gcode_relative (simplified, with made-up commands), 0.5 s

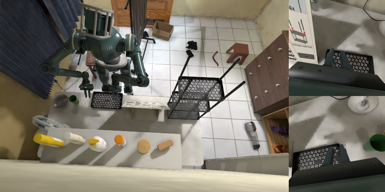R 363 -186 166, 64 -1 -77, 0 -100 1, 20. L 373 75 177, 67 -5 -74, -6 -100 1, 20. Base. Camera 928 348 1582, -39 0 -92, -5 100 2

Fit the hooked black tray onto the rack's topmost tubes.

T1 G91 G1 X-34.8 Y-2.9 Z-85.4 A0.4 B-0.2 C-0.1 S20.2
T2 G91 G1 X-18.0 Y31.7 Z-92.9 A0.3 B1.1 C2.3 S20.5
